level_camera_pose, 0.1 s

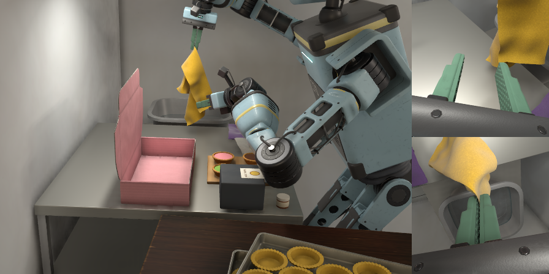R -31 264 1604, -17 98 10, -99 -17 0, 2. L 12 428 1466, -63 38 68, 74 2 67, 39. Base. Camera 580, 1 35 94, 100 -3 0
R492566651483598510401483500002 L503607616437538568574502567039 B500500500

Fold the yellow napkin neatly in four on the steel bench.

R491566651479596516403481486000 L504608618436539567572501569039
